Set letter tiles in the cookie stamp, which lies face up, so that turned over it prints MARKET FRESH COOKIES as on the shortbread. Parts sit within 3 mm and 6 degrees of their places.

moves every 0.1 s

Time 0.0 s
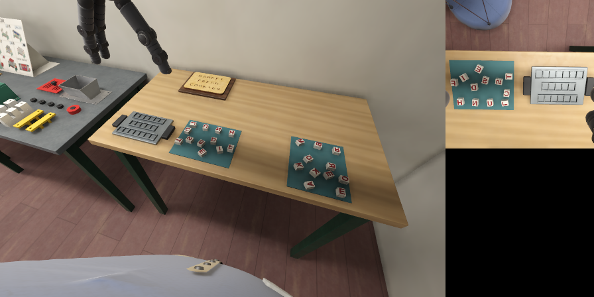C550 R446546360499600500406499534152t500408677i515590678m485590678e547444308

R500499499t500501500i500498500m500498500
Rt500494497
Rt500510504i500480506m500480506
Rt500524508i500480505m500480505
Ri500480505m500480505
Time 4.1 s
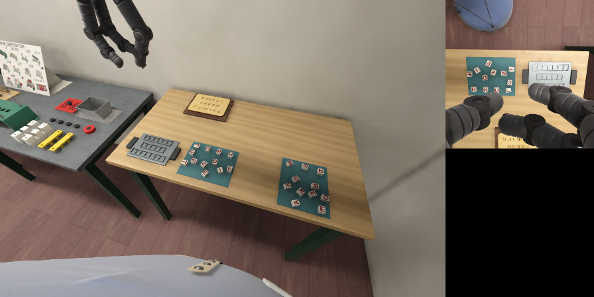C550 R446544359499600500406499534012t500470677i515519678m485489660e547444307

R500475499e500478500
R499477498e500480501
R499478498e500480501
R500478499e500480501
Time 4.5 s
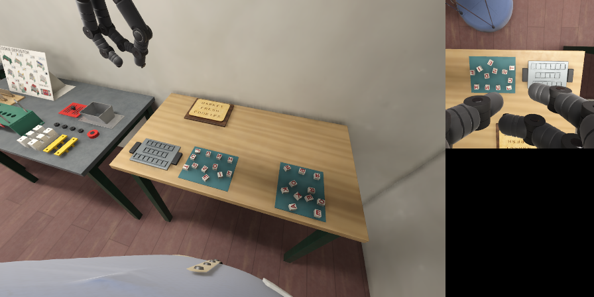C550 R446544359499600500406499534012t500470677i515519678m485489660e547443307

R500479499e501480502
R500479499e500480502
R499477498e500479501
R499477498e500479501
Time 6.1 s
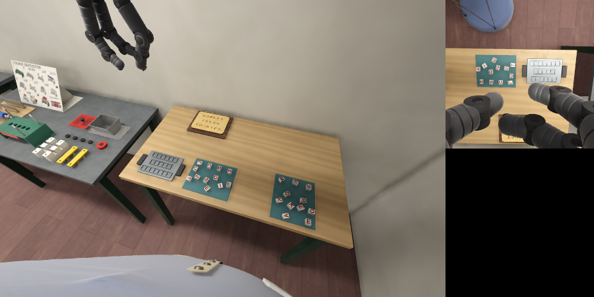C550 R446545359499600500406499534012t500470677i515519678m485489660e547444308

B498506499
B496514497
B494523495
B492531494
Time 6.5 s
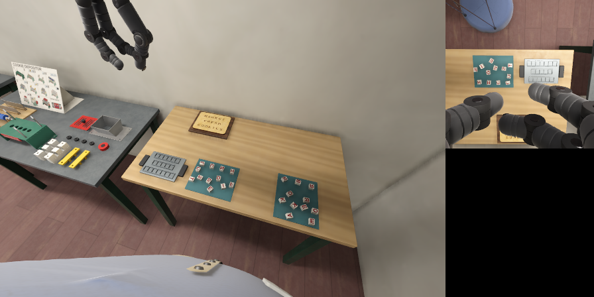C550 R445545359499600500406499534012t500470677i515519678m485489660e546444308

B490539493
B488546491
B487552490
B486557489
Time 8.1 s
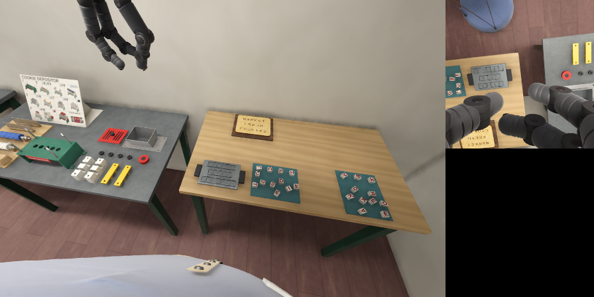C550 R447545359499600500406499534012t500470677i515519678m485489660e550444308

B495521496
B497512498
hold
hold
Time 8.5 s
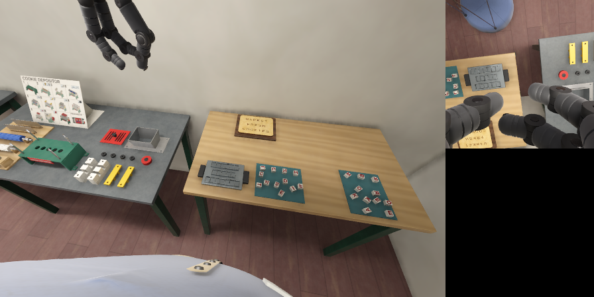C550 R447545359499600500406499534012t500470677i515519678m485489660e548444307

hold
hold
hold
hold
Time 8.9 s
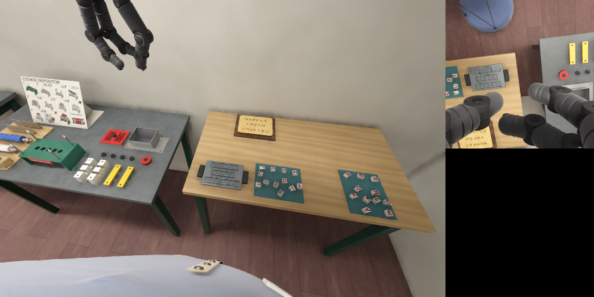C550 R446545359499600500406499534012t500470677i515519678m485489660e547444308

hold
hold
hold
R504504499
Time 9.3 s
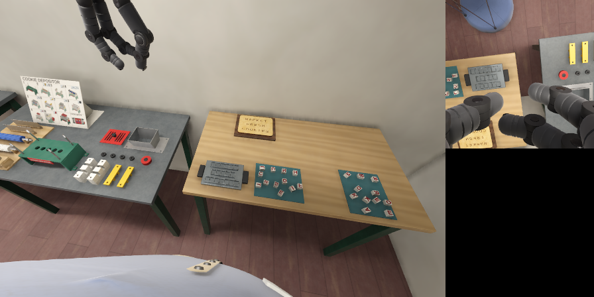C550 R446545359499600500406499534012t500470677i515519678m485489660e547444308

R509511500
R516521501500501500500
R524529502500502500500
R532539504500502500500e531517519
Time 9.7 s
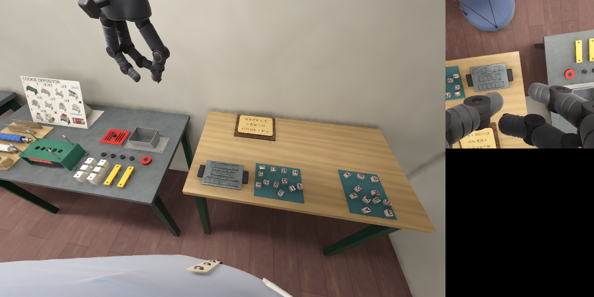C550 R454556361499600500407499536012t500470677i515519678m485489660e554448312

R537546504500502500500e534520520
R539549504500502500500e535523521
R539549504500503500500e535524520
R538549504500503500500
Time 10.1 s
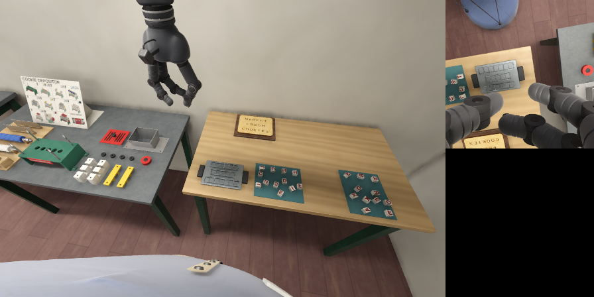C550 R470577363499600500408499539012t500470677i515519678m485489660e567457320

R538549504
R538549504501502500500e530526516
R538549505501503500500e529525514
R538549505500503500500e528527514
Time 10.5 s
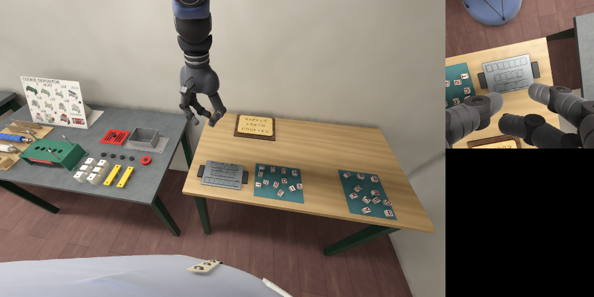C550 R486598365499600500410499543012t500470677i515519678m485489660e580467327

R538549505500503499500e528529514
R537550505e527530513
R537549505501502500500e527530511
R537549505500503500500e527531511
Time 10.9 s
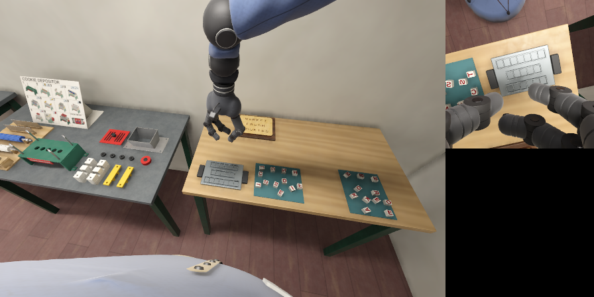C550 R503619368499600500411499546012t500470677i515519678m485489660e592479332

R537549505500503500500e527532510
R537549505e525533509
R538549505501502499500e526533507
R537549505501503499500e525534507
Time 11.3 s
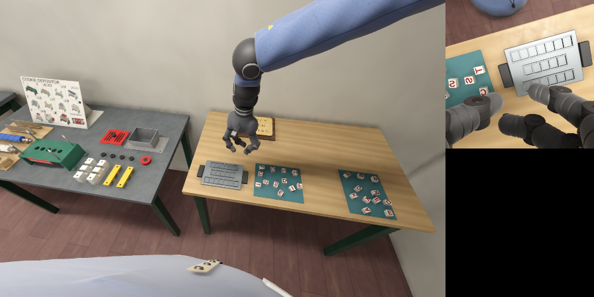C550 R519640370499600500413499549012t500470677i515519678m485489660e602492336

R537549505501503500500e525534505
R537549505500502500500e525535504
R537549505500503500500e525537503
R537549505e524537502
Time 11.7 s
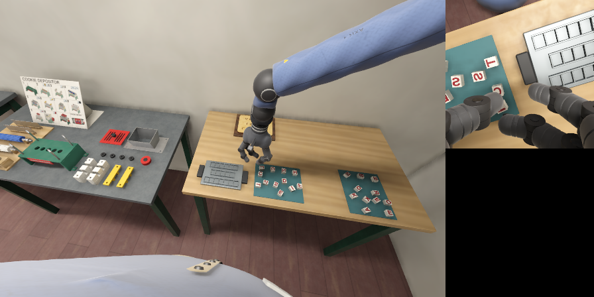C550 R535662372499600499415499552012t500470677i515519678m485489660e612507337

R536548505501502500500
R531542504501502500500e529545498
R525533503501502499500e529543496
R517522502e518529497
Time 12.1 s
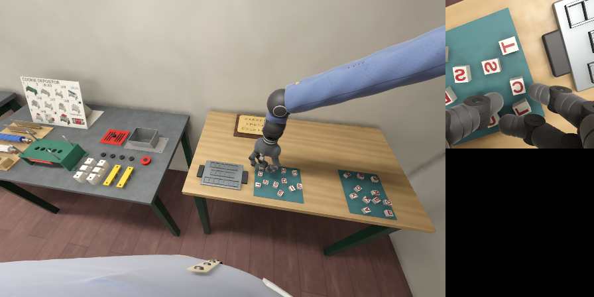C550 R548679374499600500416499554012t500470677i515519678m485489660e623523336

R509513501501501499500e507514499
R502504500
hold
R499499499500500500500
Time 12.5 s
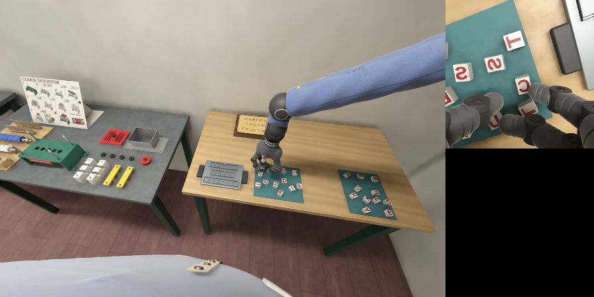C550 R549681375499600501416499555012t500470677i515519678m485489660e625527336

hold
R499500500
R496507502500501500500
R494514503500502500500
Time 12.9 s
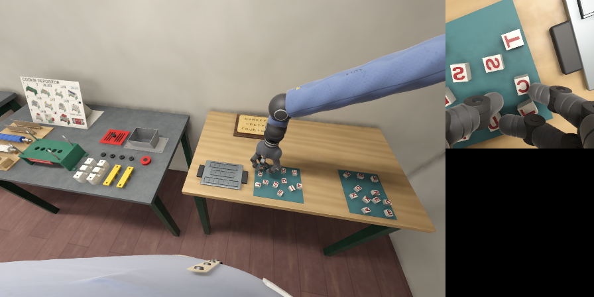C550 R549683375499600500417499556012t500470677i515519678m485489660e625528337

R493517503500503500500e501526504
R494516503e507533501
R496515501500502500500
R498512499
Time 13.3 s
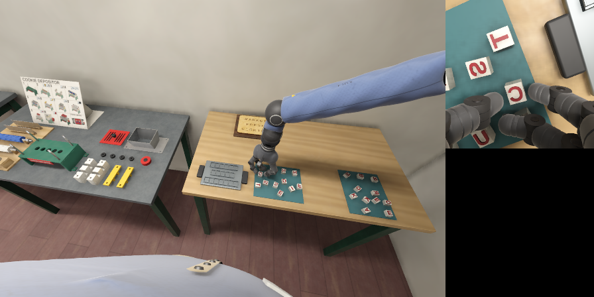C550 R547691376499600500419499558012t500470677i515519678m485489660e626539338

R499508499
R498506499
hold
hold
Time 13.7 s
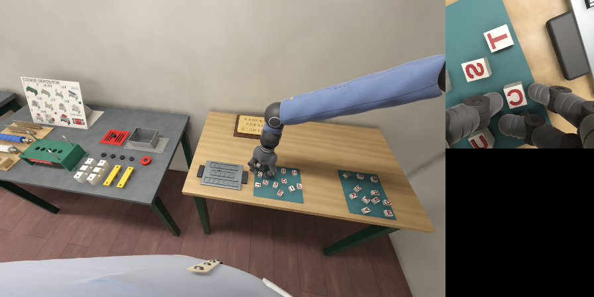C550 R547693377499600500419499559012t500469676i515518678m485489660e625541339

hold
R499500499
R500499499
hold
hold
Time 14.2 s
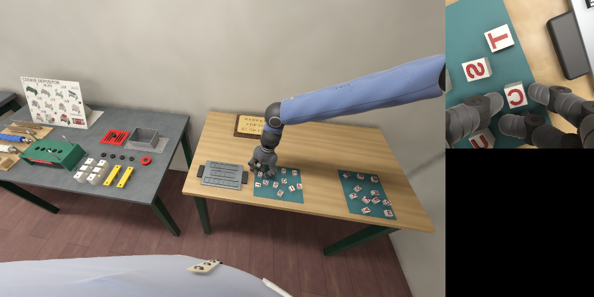C550 R548693376499600500419499559011t500470676i515518678m485489660e625541338

hold
Rt500502501i500497500
Rt500501501i500497499
Rt500501501i500496499
Rt500502501i500496499
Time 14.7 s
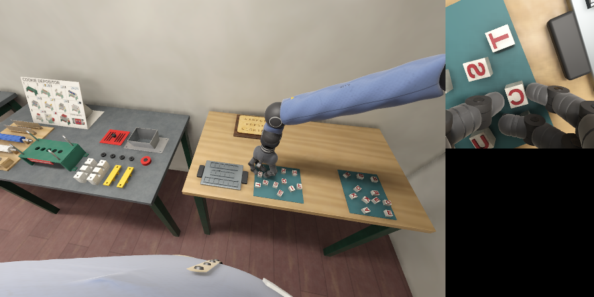C550 R548692376499600500419499559009t500471677i515516677m485489660e626541338

Rt500503500
Rt500504500i500497500
R498500500i500497500
Ri500497499
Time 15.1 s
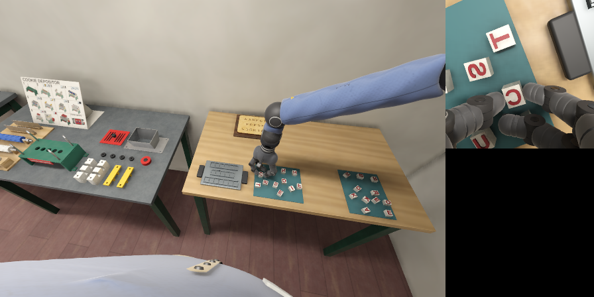C550 R548692376499600500419500559006t500472678i515512677m485489660e625541338

Ri500496499
Ri500496499
Ri500496499
Ri500495498
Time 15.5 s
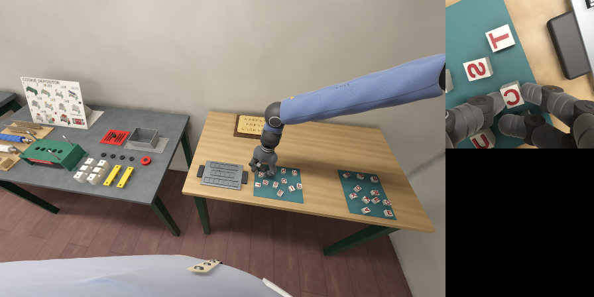C550 R548692376499600500419500559005t500472678i515509677m485489660e625541338

R498499500t500502500
R499493500
R499485499501499500500i500496498
R498478498501495500500
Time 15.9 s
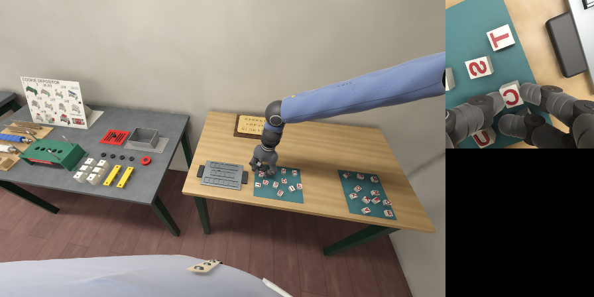C550 R548690376499600500419499558005t500472678i515508676m485489660e626539337

R495476497500491500500i500496498e499480498
R492478496499484500500
R490482495499476499500
R488488493500468499500e485482505
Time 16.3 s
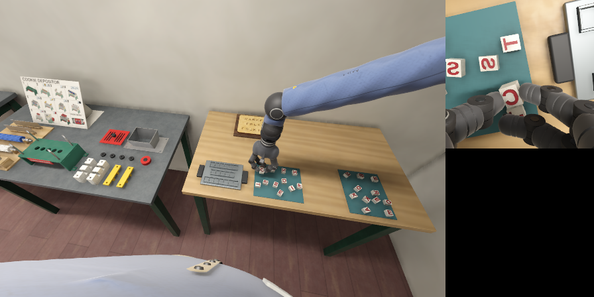C550 R545681375499600500408499539004t500472678i515508676m485489660e624530338

R486494491500462499500e481483507
R485497491500459499500e479486508
R484498490500459499500e479488508
R485499490500460499500
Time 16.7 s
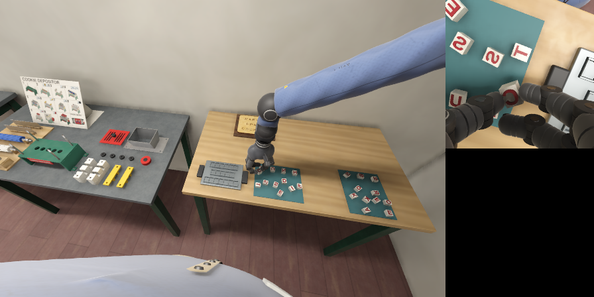C550 R540680371501600501402501483004t500472678i515508676m485489660e615523341

R485499491500460499500e496508504
R485499491500459499500e509524501
R486500490501459500500e505516501
R486499490501459500500e491501504
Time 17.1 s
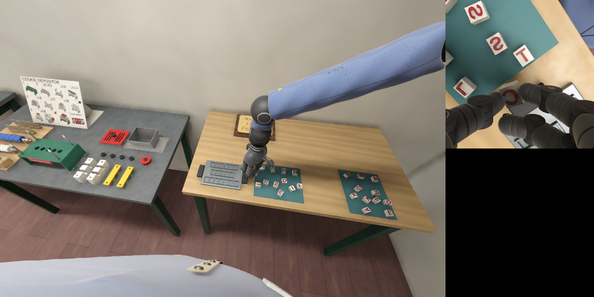C550 R534679368501600502428502431004t500472678i515508676m485489660e615527342

R484498490501459500500e485491505
R483499490501459500500e486490504
R484499490501459500500e496501502
R486499491501460500500e503510501
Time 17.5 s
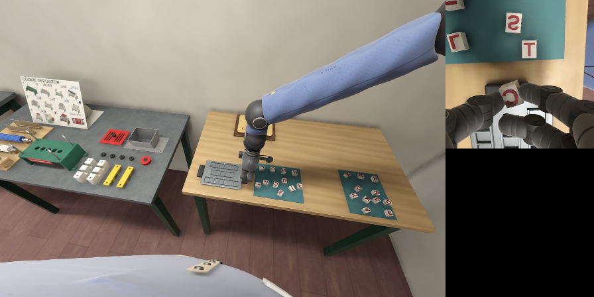C550 R528679364500600504479504402004t500472678i515508676m485489660e610524344

R487499491501460500500
R486499491501459501500
R485500490501459501500
R485501490500459501500
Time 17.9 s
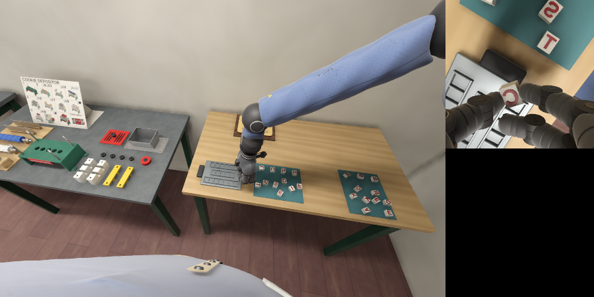C550 R522680360496600505537506407004t500472678i515508676m485489660e607524345

R485502491500460501500e498508502
R487504493500465501500e504514501
R490506494501472501500
R493506496501481501500
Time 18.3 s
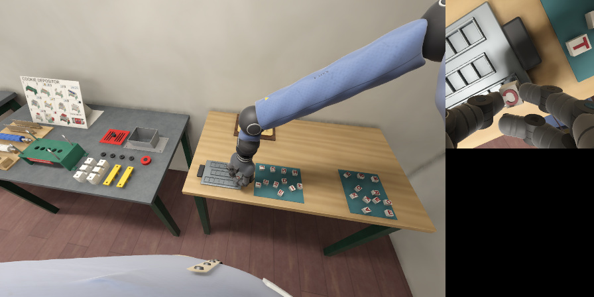C550 R518681357493600503577507437004t500472678i515508676m485489660e606526346

R495505497500489500500
R496503498500495500500
R498501499500498500500
hold
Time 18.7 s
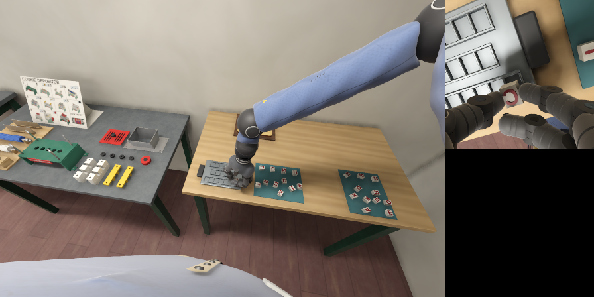C550 R516683357493600502583507445004t500472678i515508676m485489660e604527346

hold
hold
hold
R498499500
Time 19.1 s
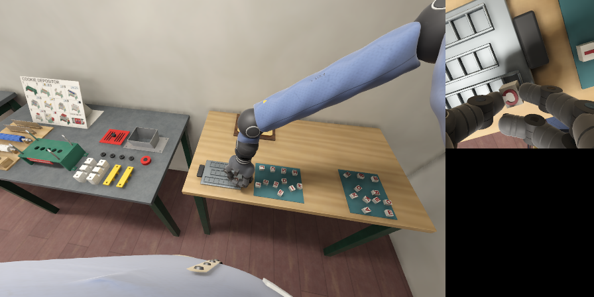C550 R517683357493600502583507445004t500472678i515508676m485489660e604527346

R497499500
hold
hold
hold
R500501500500501502500
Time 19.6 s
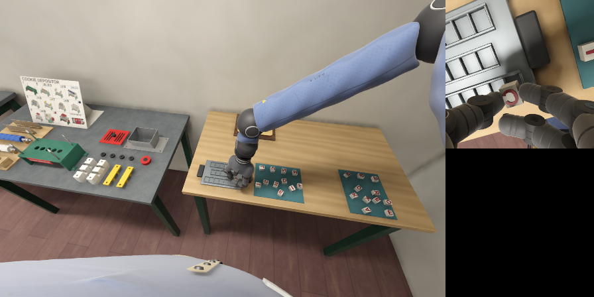C550 R516683357493600502583507445004t500472678i515508676m485489660e604527346

R500502500500502504500
R501503500500502505500
R500503501500502504500
R499505500500501503500
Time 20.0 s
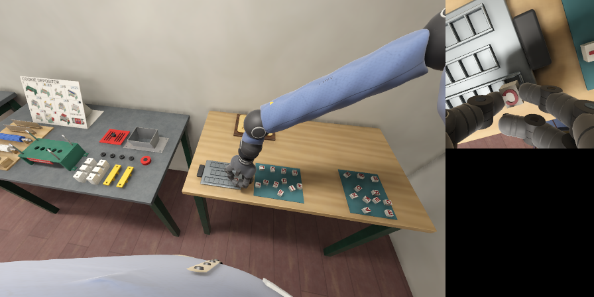C550 R517685357487599503581512443004t500472678i515508676m485489660e610530345

R498507500
R498507499
R498505499
R499503499
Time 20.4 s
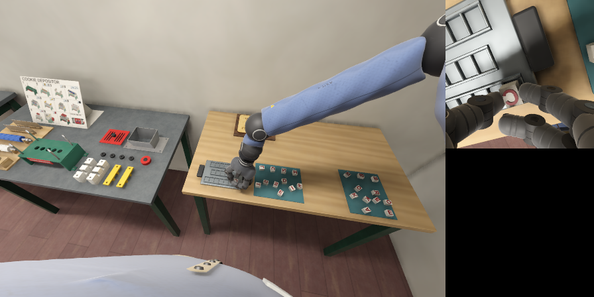C550 R516687357486599502581513443004t500472678i515508676m485489660e611533345

R499503499e506512499
R499503499e509518498
R499503499e511519497
R499502500e507512498
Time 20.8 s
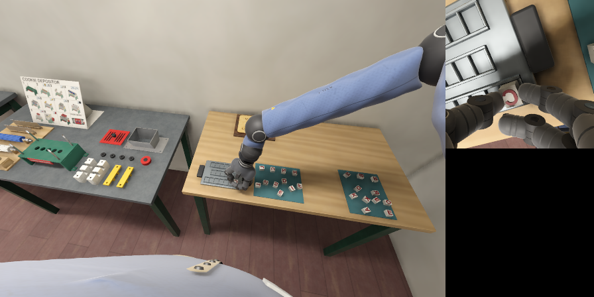C550 R517689357486599503581513443004t500472679i515507675m485489660e614539344

Ri500498499e501505500
Ri500499500
hold
Rt500497500i500502500
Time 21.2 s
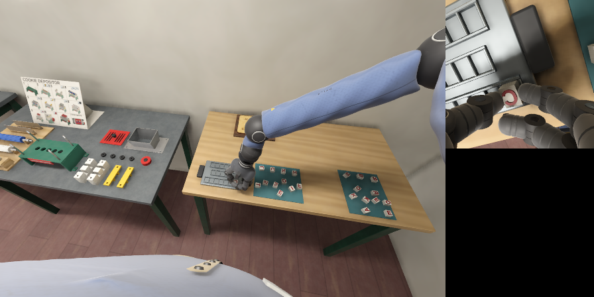C550 R517690358486599503581513443005t500471679i515507674m485489660e614540344

Rt500498499
Rt500498499i500502500
Rt500498499i500503500
Rt500496500i500504501
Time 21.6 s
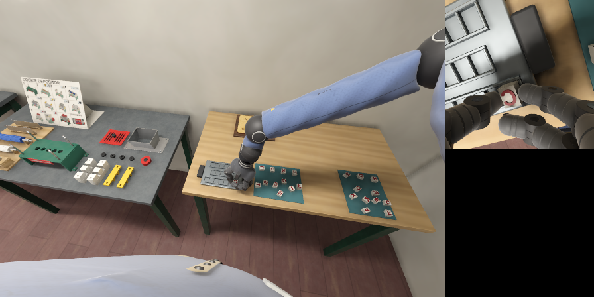C550 R516690358486599503581513443008t500468678i515508673m485489660e614540344

Ri500504502
Ri500504502
Rt500499501
Rt500499501i500504502
